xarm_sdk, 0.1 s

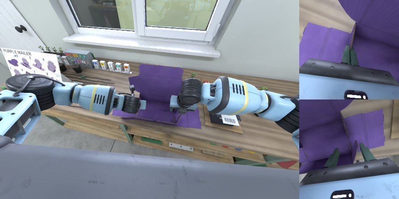R 464 -124 101, 25 -3 -97, -9 -100 1, 63. L 527 108 43, 59 -1 -81, -1 -100 0, 2. Base. Head 5 52. Camera 160 7 562, 62 5 -78, 9 -100 0
right.set_servo_cartesian([464.1, -123.5, 101.2, 179.6, -14.5, -5.3])
right.set_gripper_position(489)
left.set_servo_cartesian([527.0, 108.4, 42.6, -179.7, -36.2, -1.0])
left.set_gripper_position(15)
base.move(0.0, 0.0, 0.0)
head.move(4.9, 51.6)

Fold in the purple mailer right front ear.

right.set_servo_cartesian([458.4, -134.3, 77.5, 179.3, -7.4, -4.8])
right.set_gripper_position(428)
left.set_servo_cartesian([526.9, 108.3, 40.6, -179.7, -36.2, -1.0])
left.set_gripper_position(0)
base.move(0.1, -0.1, 0.0)
